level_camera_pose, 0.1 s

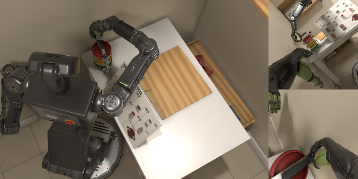R -172 1426 944, -1 100 -1, -86 0 51, 19, tips 15 30 124, 24 63 125, 6 64 126, -10 42 56, -22 42 51. L -461 1506 724, 35 93 13, -86 37 -35, 96, tips 15 12 123, 21 -106 124, 4 -106 125, -13 -107 122, -28 -104 102. Base. Camera 1650, 4 92 39, 100 -4 0
R457856486499600499414500551019t500500500i500500500m500500500r500500500l500500500 L385877431535593513414537465096t500500500i500500500m500500500r500500500l500500500 B500500500

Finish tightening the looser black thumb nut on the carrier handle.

R457856486499600500414500550005t500501500i500499500m500499500
